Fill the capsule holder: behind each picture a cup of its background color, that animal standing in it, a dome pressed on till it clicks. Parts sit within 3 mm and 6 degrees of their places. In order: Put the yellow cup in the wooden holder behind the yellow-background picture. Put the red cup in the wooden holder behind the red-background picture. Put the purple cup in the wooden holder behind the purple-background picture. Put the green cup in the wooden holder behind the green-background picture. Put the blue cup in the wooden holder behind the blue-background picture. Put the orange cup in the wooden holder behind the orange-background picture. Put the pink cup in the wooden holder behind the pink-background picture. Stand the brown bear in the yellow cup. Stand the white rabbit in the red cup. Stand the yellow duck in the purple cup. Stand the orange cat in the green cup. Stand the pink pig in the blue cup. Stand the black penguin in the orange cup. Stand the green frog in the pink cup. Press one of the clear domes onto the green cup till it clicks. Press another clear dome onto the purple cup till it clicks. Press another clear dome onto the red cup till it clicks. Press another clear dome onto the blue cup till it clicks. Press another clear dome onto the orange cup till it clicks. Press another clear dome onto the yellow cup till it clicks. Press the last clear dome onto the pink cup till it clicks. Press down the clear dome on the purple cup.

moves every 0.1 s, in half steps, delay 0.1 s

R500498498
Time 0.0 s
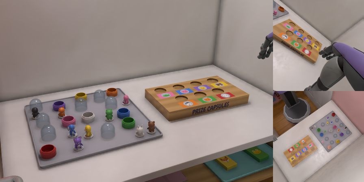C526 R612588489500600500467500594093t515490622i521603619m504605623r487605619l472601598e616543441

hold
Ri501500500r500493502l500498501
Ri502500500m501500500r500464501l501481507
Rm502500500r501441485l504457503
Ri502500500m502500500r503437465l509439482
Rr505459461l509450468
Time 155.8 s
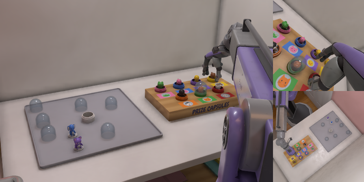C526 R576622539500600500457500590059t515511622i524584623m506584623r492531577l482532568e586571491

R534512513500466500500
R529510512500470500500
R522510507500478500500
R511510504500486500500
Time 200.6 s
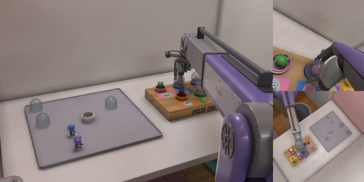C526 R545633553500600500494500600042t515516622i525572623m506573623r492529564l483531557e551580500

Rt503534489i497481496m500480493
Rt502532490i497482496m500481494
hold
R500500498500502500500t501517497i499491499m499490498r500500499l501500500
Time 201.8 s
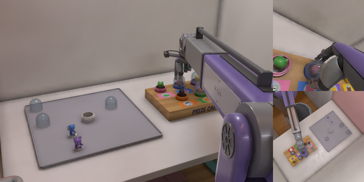C526 R545633553500600500501500600049t516512622i524576623m506577624r492529565l483530557e549580500

R483462490t499495500i499510500m500510500l500500506
R460454479t500493500i500509499m500510500r499501506l500501509
R430462465t500491500i500509498m500510500r500501503l500501506
R407478454t500491500i500509498m500509500r500501503l500501505
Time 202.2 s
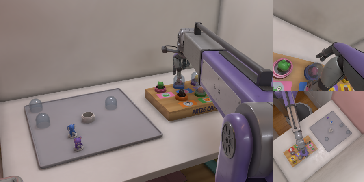C526 R541627551500600500501500600068t515505622i524588623m506589623r492530573l482531564e546575498

R395490449500498500500t500495500r500501503
R393500447l500501502
R395504449500498500500l500501502
R395504449500498500500
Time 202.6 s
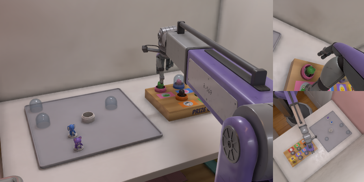C526 R521624541500600500500500600085t515497622i524597621m506597623r492531578l482532569e529573488

R395504449
R395504449498498500500
R395504449
R397504448500498500500
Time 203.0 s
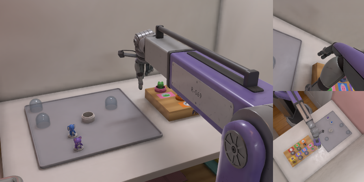C526 R500626531500600500499500600085t515497622i524597621m506598623r492531578l482532570e511574479

R395504449500498502500
R395504447
R397504448500498500500
R397506448500498500500
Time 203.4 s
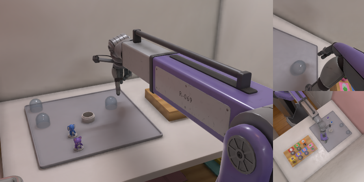C526 R478627520500600500498500600085t515497622i524597621m506598623r492531578l482532570e494575470

R398506450
R395504449499498502500
R395504449498496500500
R395504449
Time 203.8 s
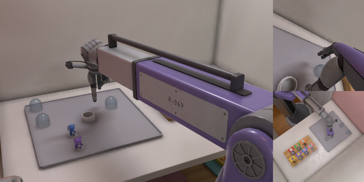C526 R457628510500600500497500600085t515497622i524597621m506598623r492531578l482532570e476576462

R395504449
R397504448500498502500
R397504448
R400504450
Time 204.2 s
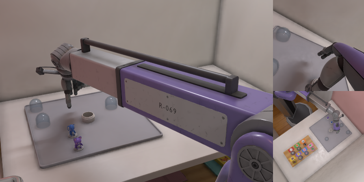C526 R435629500501600500496500600085t515497622i524597621m506598623r492531578l482532570e457577453

R407506454
R426510464498498500500
R449512475
R474508486
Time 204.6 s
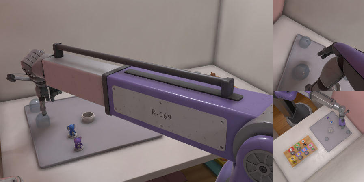C526 R416631490500600500495500600085t515497622i524597621m506598623r492531578l482532570e440579446

hold
hold
hold
hold
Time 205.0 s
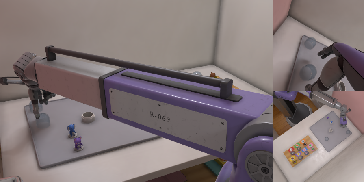C526 R413632489500600499495501600085t515497622i524597621m506598623r492531578l482532570e437580445

hold
R504496501
R506496501
R504498501
hold
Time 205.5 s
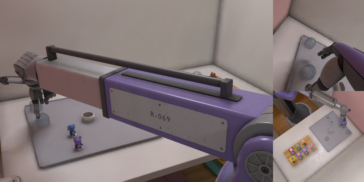C526 R413632489500600499495501600085t515497622i524597621m506598623r492531578l482532570e438580445

hold
hold
R500518500t500504500m500497500
R500540500t500507500i500497501m500493500
R500550498t500510500i500494502m500490500
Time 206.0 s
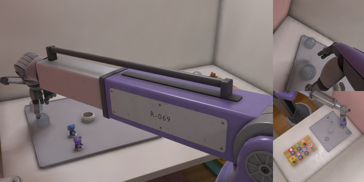C526 R413634489500600499495501600084t515498622i524597621m506597623r492531578l482532570e438581445

R500546498t500511500i500492502m500489500
R500534500502500501500t500510500i500490501m500489500
R502520500t500508500i500490501m500489500
R502506500t500506500i500489500m500489500
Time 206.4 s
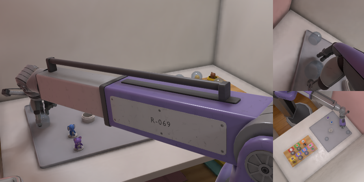C526 R413643489500600500495500600062t515510622i524589623m506585623r492531578l482532570e437589445

R502500500t500505500i500489500m500495500
Rt500505500i500490500m500495500
Rt500496500i500502500m500498499
Rt500500499i500503500m500495499r500500498l501500499
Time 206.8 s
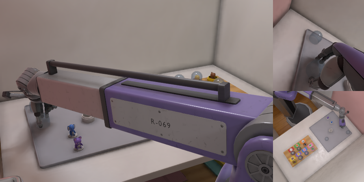C526 R413644489500600500495500600046t515515622i524576623m506577623r492531578l482532570e437590445

Rt500506499i499500500m500494498r500499496l501499496
Rl502499496
R504496499t500511499i500493500m500492499r500499496l502499496
R511486502t500511498i500493499m500490498r500499496l502500496
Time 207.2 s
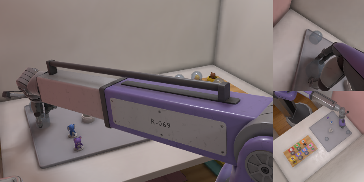C526 R413644489500600500495500600046t516515622i523577623m506575623r492530575l483531567e437590445

R522474505t500512498i500494499m500488498r500499496l501499496
R548466513t500513498i500495499r500499496l501499496
R574464519r500499496l500499496
R596468525r500499496
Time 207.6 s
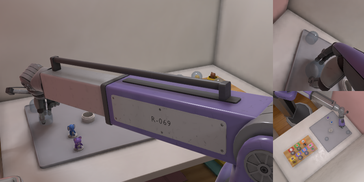C526 R417640490500600500495499600043t516515622i523573623m506573623r492529572l484530562e441587446

R605474529r500499496l500500498
R610478530r500499496l500501498
R610480530
R607480528
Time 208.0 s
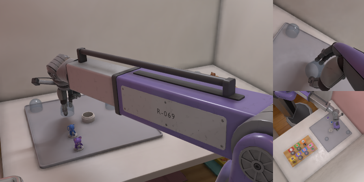C526 R438635496499600500494500600042t516515622i524573623m506572623r492528568l483530558e460582450

R610480530r500500497
R610480530
R610482530500500498500
R607482528
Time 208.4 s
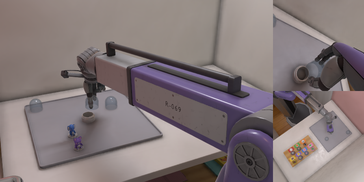C526 R460631502499600500494500600042t516515622i524573623m506572623r492528565l483531557e480579454

R607480528
R607480528
R608480530
R608480530
